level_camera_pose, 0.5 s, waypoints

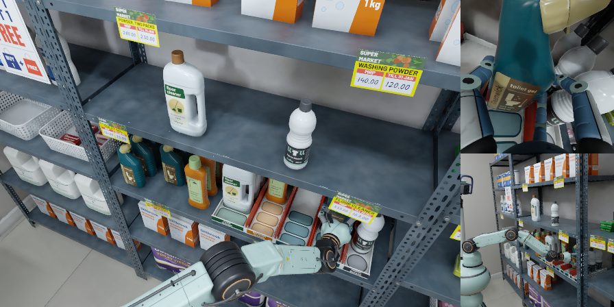R 395 949 681, 55 26 79, 82 -1 -57, 73, tips 0 -77 146, 18 21 149, -18 22 148. Base. Camera 1071, 0 69 72, 100 0 0
R599737420555526579582499443073t500500500i500500500m500500500 B500500500

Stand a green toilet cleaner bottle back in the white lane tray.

R599738422554525581583500445058t500533504i494477494m507477494
